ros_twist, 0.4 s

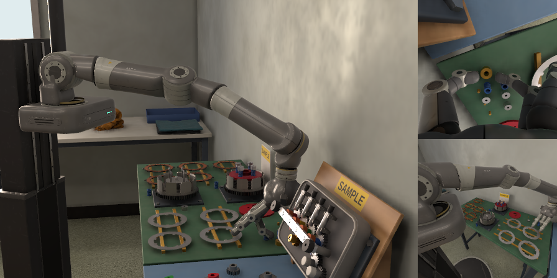R 786 -74 17, -5 -9 -99, -99 -10 6, 31, tips 0 -28 158, 30 124 157, 0 26 160, -30 124 157. Base. Camera 1012 -1365 594, -31 93 -22, 95 32 -1

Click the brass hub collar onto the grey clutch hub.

twist: {linear: {x: 0.000, y: 0.000, z: -0.009}, angular: {x: 0.00, y: 0.00, z: 0.00}}
gripper: {position: 0.031}
thumb: {thumb_x: 0.000, thumb_y: 0.000, thumb_z: 0.000}
index: {index_x: 0.000, index_y: 0.000, index_z: 0.000}
middle: {middle_x: 0.000, middle_y: 0.000, middle_z: 0.000}
ring: {ring_x: 0.000, ring_y: 0.000, ring_z: 0.000}
cmd_vel: {linear: {x: 0.000, y: 0.000}, angular: {z: 0.000}}
